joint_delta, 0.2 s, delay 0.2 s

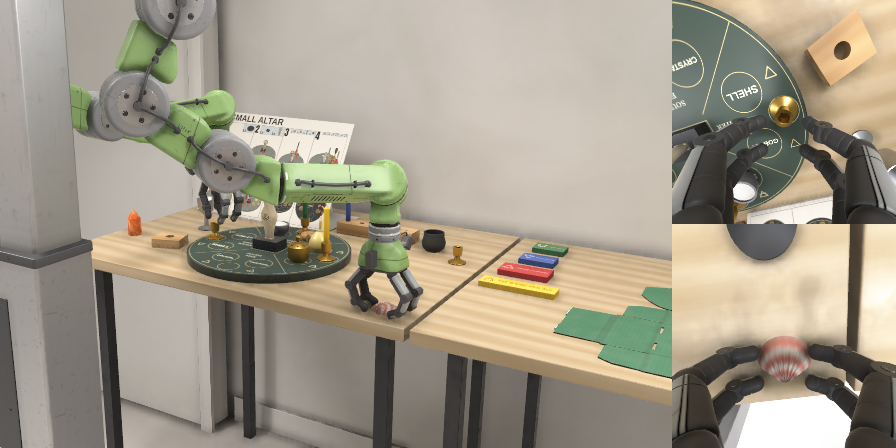R joints 40 -24 66 44 149 102 -155, 371 -435 -1, 1 0 -100, -12 -99 0, 47, tips 18 -31 131, 18 32 131, -18 30 131, -18 -30 131. L joints -12 7 51 36 38 -115 -60, 560 96 75, 0 0 -100, 35 94 0, 38, tips 18 27 146, 18 -27 147, -18 -26 146, -18 27 146. Torso joints 780. Base. Camera -901 -1049 563, 84 47 -27, 50 -87 1

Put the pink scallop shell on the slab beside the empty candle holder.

R501501495500503494501502t500499500i500501500m500493500r500506500 L500500500500500500500501t500500500i500500500m500500500r500500500 B500500500
